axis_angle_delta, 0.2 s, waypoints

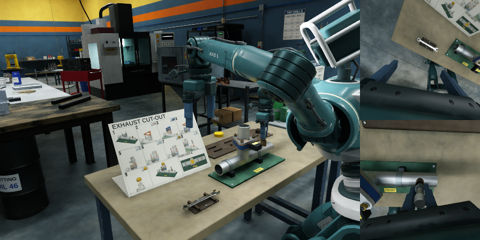R 340 -171 116, -1 -1 -100, 0 -100 1, 21. L 352 371 335, 0 0 -100, 0 -100 0, 110. Base. Camera -58 1002 554, 59 -76 -28, -80 -60 -4

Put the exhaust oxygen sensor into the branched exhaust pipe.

right position: 0.0 0.0 -0.4; gripper: 1.8
left position: 0.0 0.0 0.0
base: 0.0 0.0 0.0
